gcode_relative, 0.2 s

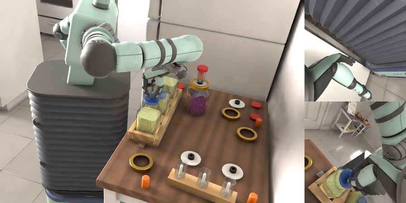R 264 -366 992, 0 0 -100, -96 27 0, 5, tips 13 25 104, 14 48 105, 6 38 53. L 53 285 513, 0 0 -100, -65 76 0, 81, tips 13 10 103, 18 -89 104, 3 -89 105. Base. Camera 183 -1212 1521, 9 83 -55, 100 -5 8

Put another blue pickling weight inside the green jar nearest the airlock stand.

T1 G91 G1 X0.2 Y0.5 Z-0.2 A0.0 B0.0 C0.0 S0.0
